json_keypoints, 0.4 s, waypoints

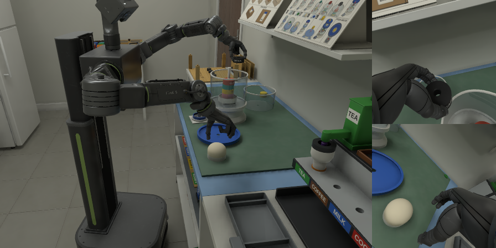R 502 -255 131, 0 0 -100, 95 32 0, 64, tips 13 1 105, 20 78 105, 5 77 105, -9 34 55, -18 33 50. L 584 273 289, 22 -41 -88, -89 -46 0, 49, tips 13 -8 105, 20 -70 105, 5 -69 105, -8 -35 48, -18 -34 44. Base. Camera 494 -1147 603, -11 89 -43, 99 12 -1
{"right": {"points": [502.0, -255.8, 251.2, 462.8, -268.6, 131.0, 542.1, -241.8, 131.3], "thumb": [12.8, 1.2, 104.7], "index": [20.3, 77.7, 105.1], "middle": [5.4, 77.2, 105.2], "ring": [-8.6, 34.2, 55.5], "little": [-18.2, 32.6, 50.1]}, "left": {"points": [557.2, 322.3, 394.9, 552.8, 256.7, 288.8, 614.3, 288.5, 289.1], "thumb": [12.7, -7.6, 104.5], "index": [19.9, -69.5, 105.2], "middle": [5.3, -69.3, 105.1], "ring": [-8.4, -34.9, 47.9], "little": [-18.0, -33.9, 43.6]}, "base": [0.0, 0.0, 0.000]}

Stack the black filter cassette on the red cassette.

{"right": {"points": [501.9, -256.2, 251.2, 462.4, -269.0, 130.9, 542.2, -242.1, 131.4], "index": [20.3, 77.9, 105.1], "middle": [5.4, 76.8, 105.2], "ring": [-8.6, 34.3, 55.5], "little": [-18.0, 32.5, 50.2]}, "left": {"points": [513.4, 234.0, 399.7, 511.5, 171.3, 293.8, 561.4, 193.2, 294.0], "thumb": [13.7, -23.9, 102.7], "index": [18.9, -60.0, 104.5], "middle": [5.3, -61.5, 103.9], "ring": [-8.4, -35.0, 47.7], "little": [-17.7, -33.9, 43.6]}, "base": [0.0, 0.2, 0.000]}
